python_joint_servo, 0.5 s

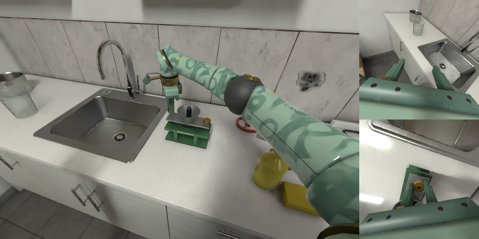R joints 92 21 -77 42 -141 116 -94, 643 -263 1022, 1 -1 -100, 97 -26 1, 25. L joints 52 46 -25 129 67 -116 -96, 545 287 1170, 86 7 -50, 9 -100 1, 72. Torso joints 350. Base. Head -28 38. Camera 138 -40 1399, 70 -36 -62, -46 -89 0
right.servo_j([1.603, 0.372, -1.335, 0.725, -2.459, 2.021, -1.646])
right.gripper.move(0.025)
left.servo_j([0.904, 0.796, -0.429, 2.258, 1.174, -2.025, -1.671])
left.gripper.move(0.072)
torso.move(0.350)
base.move(0.000, 0.000, 0.000)
head.move(-0.482, 0.665)

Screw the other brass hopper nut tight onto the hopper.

right.servo_j([1.595, 0.372, -1.333, 0.722, -2.459, 2.013, -1.620])
right.gripper.move(0.015)
